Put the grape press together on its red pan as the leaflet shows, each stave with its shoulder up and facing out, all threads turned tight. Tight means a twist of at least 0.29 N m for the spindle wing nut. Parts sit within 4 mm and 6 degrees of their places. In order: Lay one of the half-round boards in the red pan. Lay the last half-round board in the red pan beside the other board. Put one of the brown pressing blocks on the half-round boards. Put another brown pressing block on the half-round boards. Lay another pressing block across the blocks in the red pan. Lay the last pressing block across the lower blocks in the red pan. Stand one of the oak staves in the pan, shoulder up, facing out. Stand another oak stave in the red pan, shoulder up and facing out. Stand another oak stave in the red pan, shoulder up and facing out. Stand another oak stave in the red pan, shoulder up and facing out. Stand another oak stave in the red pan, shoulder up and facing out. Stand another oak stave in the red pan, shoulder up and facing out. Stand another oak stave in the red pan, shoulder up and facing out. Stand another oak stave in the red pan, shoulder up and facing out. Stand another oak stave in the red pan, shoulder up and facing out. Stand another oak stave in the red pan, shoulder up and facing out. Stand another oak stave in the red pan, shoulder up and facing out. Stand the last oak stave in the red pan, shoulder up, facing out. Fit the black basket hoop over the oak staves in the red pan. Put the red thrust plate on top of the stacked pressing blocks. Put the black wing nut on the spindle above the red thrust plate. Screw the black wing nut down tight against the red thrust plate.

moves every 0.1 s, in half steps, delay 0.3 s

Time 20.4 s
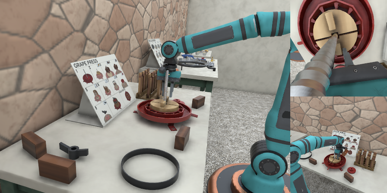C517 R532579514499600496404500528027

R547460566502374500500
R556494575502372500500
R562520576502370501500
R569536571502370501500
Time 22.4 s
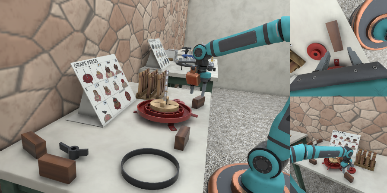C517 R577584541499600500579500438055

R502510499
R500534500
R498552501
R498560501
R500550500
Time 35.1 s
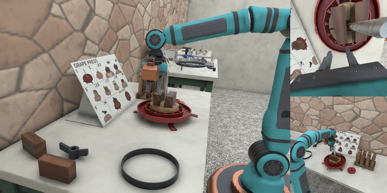C517 R510568489500600499598500478042

R372520382500452500500
R372520382498452500500
R371520383498452502500
R371520384498452502500
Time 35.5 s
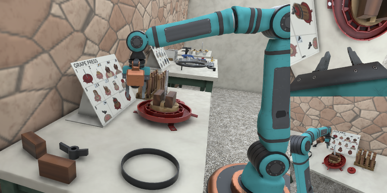C517 R491571472500600500600500503055

R371520382500454502500
R372520384499454502500
R372520384499452502500
R372520384499452502500
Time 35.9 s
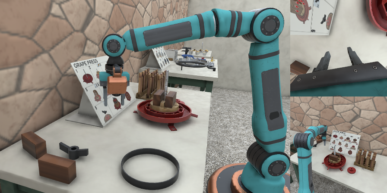C517 R470575453501600500596500529055

R373518384499452502500
R373520385499452502500
R377518387499454502500
R382518395499456502500
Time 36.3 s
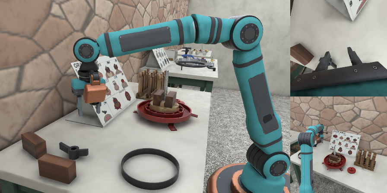C517 R450578435500600500585500552055

R398516407499464501500
R418512427499474501500
R445506450
R470500473
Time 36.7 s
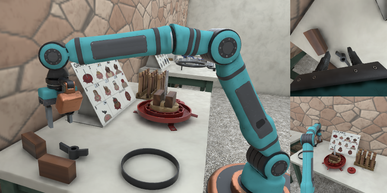C517 R430582417500600500570500572055

hold
hold
R500496500500498500500
hold
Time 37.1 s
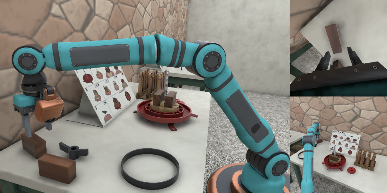C517 R419584407500600500561500579055

hold
hold
R498520501500502500500
R496544501500504500500
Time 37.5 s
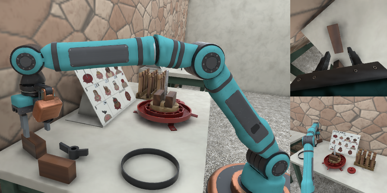C517 R419584407500600500561500580055

R496562501
R497558500
R501538502
R501518502500500503460
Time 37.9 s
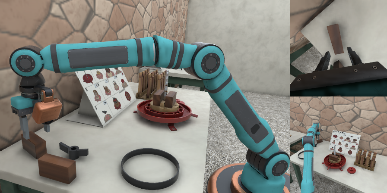C517 R418586407500600500561500579055

R501506502498500501460
R501500502500500500460
R503498500500500500465
R503492500
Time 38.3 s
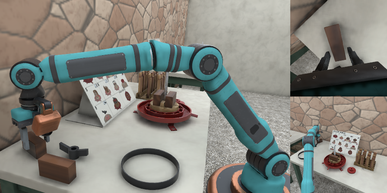C517 R418594407500600500562500579054

R505468503500504500500
R511436507500514500500
R530398525500538500500
R554376544500564500500
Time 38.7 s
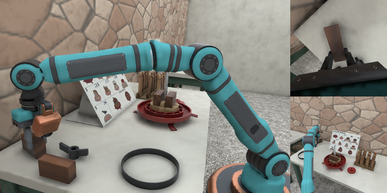C517 R418595407500600500562500579034

R583380568500586500500
R606396588499598501500
R623422602500602500500
R632442610500602500500
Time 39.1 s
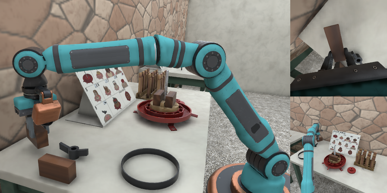C517 R421584409500600500573500568034

R637458615500602500500
R638468616500602500500
R641474617500602500500
R641476618500604500500
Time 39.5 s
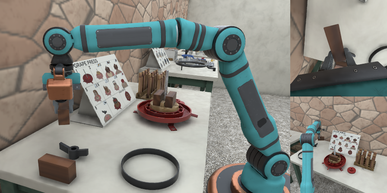C517 R438570424500600500598500521034

R642478616502604500500
R643478615502604499500
R643478617502602499500
R641478618499602498500
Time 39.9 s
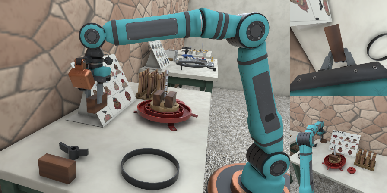C517 R459566442499600499594500467034

R640478618500602500500
R639480618500602500500
R638480621501602498500
R636480621501602498500
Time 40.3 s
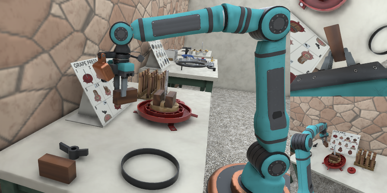C517 R481563460499600500562500422034

R628480620501598498500
R614484614502590498500
R586492598502564498500
R558500577
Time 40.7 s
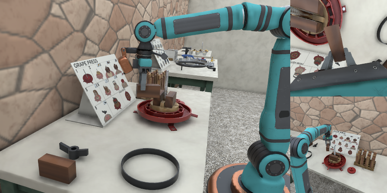C517 R502561478499600499511499401034

R530502548
R514500525
hold
hold
